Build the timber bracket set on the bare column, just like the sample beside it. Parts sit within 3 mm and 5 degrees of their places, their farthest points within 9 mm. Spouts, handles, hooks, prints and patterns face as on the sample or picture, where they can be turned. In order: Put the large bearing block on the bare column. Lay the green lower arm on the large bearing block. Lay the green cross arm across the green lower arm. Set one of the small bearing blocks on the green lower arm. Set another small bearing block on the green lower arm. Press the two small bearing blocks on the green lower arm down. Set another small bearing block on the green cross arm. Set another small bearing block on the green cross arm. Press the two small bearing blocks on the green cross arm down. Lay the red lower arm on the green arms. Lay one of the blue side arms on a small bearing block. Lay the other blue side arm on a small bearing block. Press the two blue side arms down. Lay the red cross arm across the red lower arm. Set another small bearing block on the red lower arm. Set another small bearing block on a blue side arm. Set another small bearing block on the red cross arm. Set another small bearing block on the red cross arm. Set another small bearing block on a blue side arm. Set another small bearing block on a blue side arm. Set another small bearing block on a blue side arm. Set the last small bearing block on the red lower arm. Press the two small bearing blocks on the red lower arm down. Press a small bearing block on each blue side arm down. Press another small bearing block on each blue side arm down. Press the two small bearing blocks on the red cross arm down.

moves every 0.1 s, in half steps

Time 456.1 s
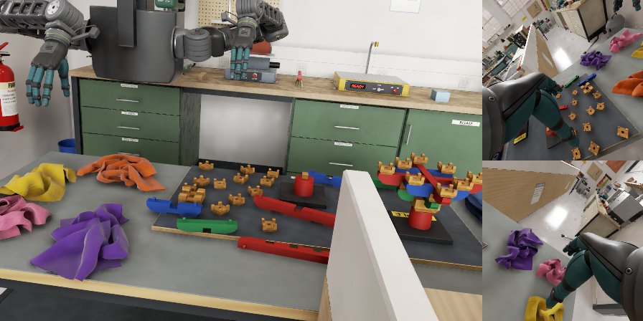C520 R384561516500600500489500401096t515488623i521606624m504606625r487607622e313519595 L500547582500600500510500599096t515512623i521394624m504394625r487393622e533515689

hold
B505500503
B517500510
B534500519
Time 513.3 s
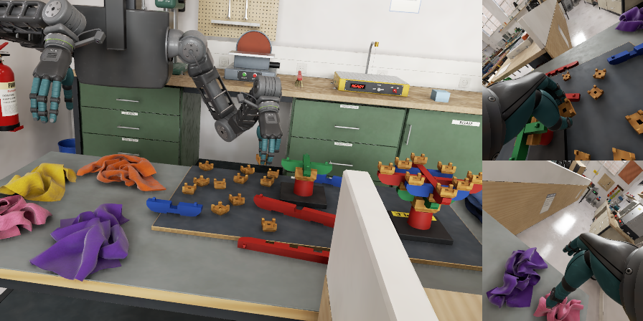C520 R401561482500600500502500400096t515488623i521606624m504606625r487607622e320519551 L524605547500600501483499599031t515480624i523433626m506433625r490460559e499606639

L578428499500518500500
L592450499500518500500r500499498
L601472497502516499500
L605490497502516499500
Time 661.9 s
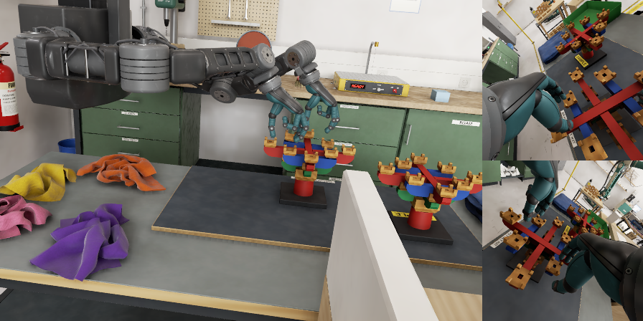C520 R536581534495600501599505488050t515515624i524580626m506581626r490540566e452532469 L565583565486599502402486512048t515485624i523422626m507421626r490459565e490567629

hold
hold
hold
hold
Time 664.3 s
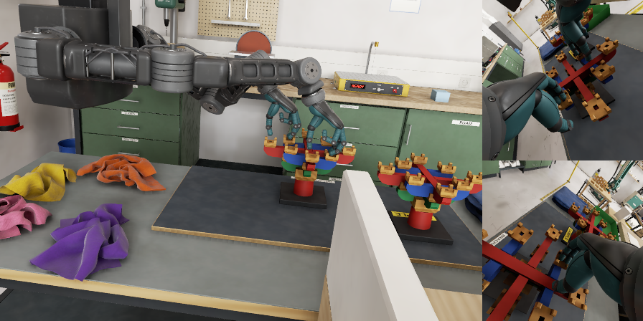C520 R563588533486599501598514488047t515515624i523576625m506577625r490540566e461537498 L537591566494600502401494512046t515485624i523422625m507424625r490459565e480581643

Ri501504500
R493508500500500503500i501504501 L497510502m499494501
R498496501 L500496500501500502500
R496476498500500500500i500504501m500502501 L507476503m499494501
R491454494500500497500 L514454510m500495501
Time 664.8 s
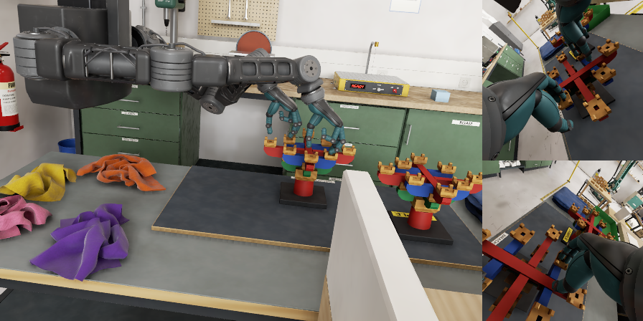C520 R562586533487599501598513488050t515515624i524580626m506579626r490540566e461536498 L537588567494600502401494512050t515485624i524421625m506419626r490459565e481581642

R475448476499500496500i500499500m499500500 L532448521500500503500m500499500
R451468459499500496500i500498500m500499500 L551468537499500506500i500501500m500503500
R430490446499500496500 L564490553
R432504452499500496500 L560504551501500504500
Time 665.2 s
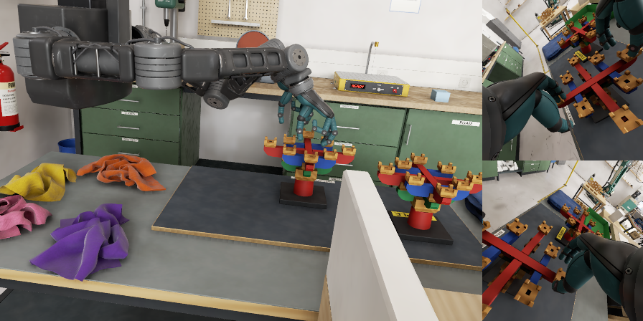C520 R552580525491600500599509488049t515515624i524579626m506578626r490540566e457532480 L547583575491600502401491512048t515485624i524421625m506421626r490459565e484576643

R447514464500500497500 L548512540
R468526479 L529524524
R485534489 L513532511
R493534497 L502532503501500502500
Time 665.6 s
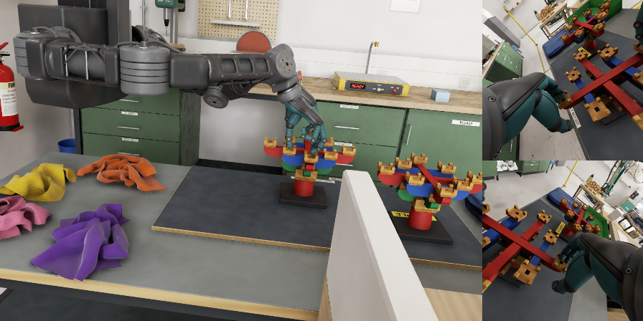C520 R546585521492600501599508488048t515515624i524579626m506578626r490540566e452534469 L552587579490600502401490512048t515485624i524422625m506421626r490459565e483576646

R494528499500500503500 L501526502
R494520499 L503522500501500502500
R493524500501500504500 L500524500
R490528500500500507500m500501500 L496526501502500506500m501499500
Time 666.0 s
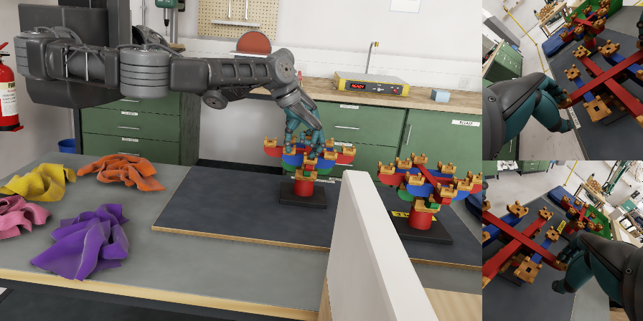C520 R546587521491600501599509488048t515515624i524578625m506577625r490540566e452535468 L553590579490600502401490512046t515485624i524423625m506423625r490459565e482577646

R490530500 L492528503503500508500i500498501
L490528503i500497501m501498501
Li500495501m500497501
Rm500504501 Lm500496501
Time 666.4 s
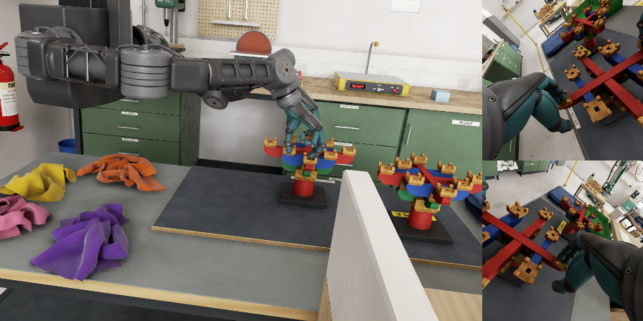C520 R546587521492600501599508488046t515515624i524577625m506576625r490540566e451536468 L554590579490599502401490512045t515485624i524425625m506424624r490459565e482577646

Ri500502500 Li500494502
Rm500505501 Li500493502m500495502
R492516499499500506500 L493516500502500506500
R497496500500500503500i500502501m500506501 L498498501501500502500i500492501
R496478498500502500500 L499478506500502500500
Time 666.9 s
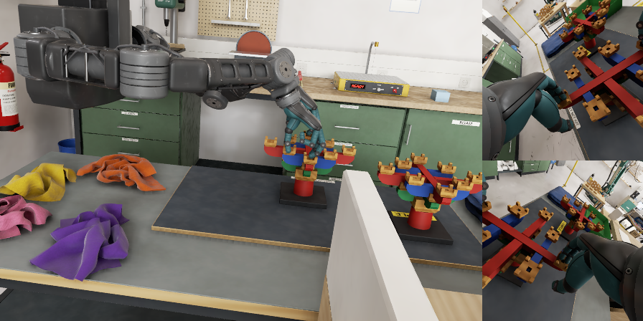C520 R546587521492600501599508488049t515515624i524579625m507579625r490540566e452535468 L553590579490600502401490512049t515485624i523420626m506420626r490459565e483577646

R491460494499504498500m499505501 L497456517499504498500i501493500e508480514
R473446490499506496500i500499500m500499500 L489440532499508496500i500501500m500501500e503476532
R447442484499510496500m500497500 L479438549499510496500i500504499m500502499
R425444477499512496500 L471442560498512494500i500505499
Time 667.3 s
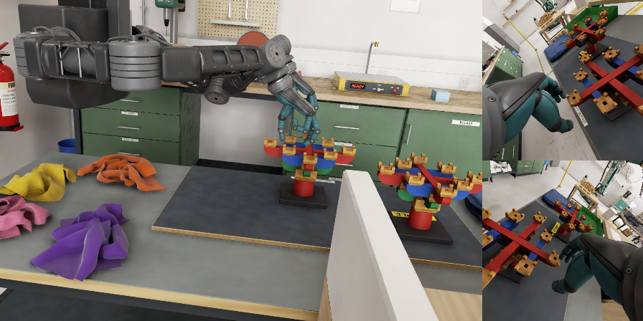C520 R541578519495600501599505484050t515515624i524579625m506580625r490540566e448531463 L551579585493600502402493517050t515485624i524419626m506420626r490459565e483574652

R418442474498512497500e455478444 L472444564498512494500m500502499
R420446473497512495500 L475450562500512493500i500501500
R421450475498512494500 L478456555499510496500
R431460478499510496500 L481466545499508496500
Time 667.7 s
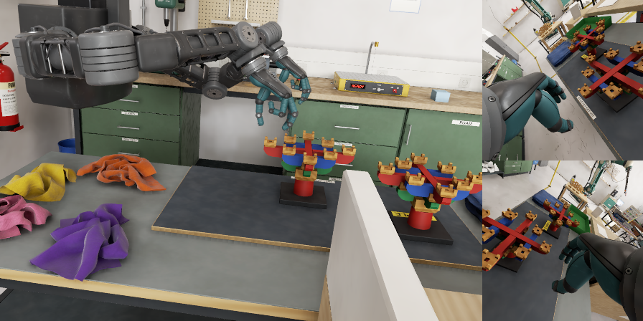C520 R523566513500600500597500475049t515515624i524579625m506579625r490540566e439526452 L546568598498600501403498525048t515485624i524422625m506422625r490459565e479571663

R447472484499508498500 L485476535499506498500
R469488490 L492486523
R485496496 L496496515500502500500
R493500497 L497500507
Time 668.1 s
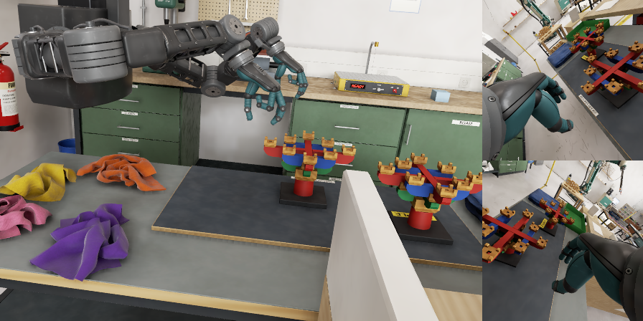C520 R517563511501600499596499472049t515515624i524579625m506579625r490540566e434525448 L544565602499600500404499528048t515485624i524422625m506422625r490459565e477570667

hold
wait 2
R500502500
hold
hold
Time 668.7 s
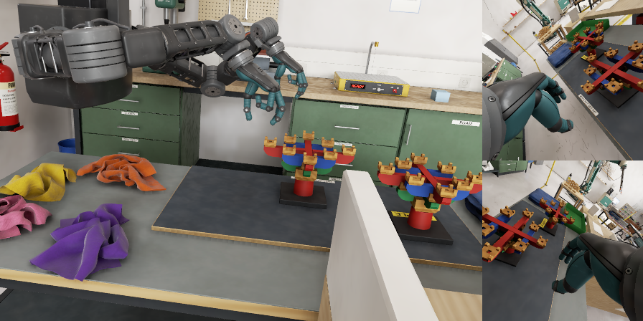C520 R517564511500600499596500472049t515515624i524579625m506579625r490540566e434525447 L544566603499600501404499528048t515485624i524422625m506422625r490459565e477570667

hold
hold
hold
hold
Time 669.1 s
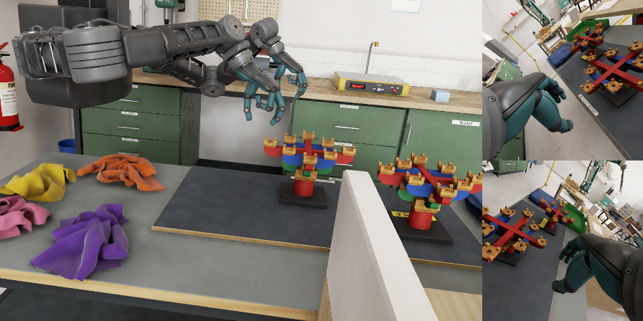C520 R517564511500600499596500472049t515515624i524579625m506579625r490540566e434525447 L544566603499600501404499528048t515485624i524422625m506422625r490459565e477570667

hold
hold
hold
hold
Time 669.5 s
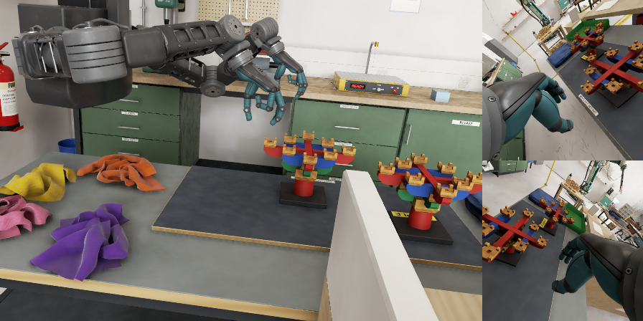C520 R517564511500600499596500472049t515515624i524579625m506579625r490540566e434525447 L544566603499600501404499528048t515485624i524422625m506422625r490459565e477570667

done
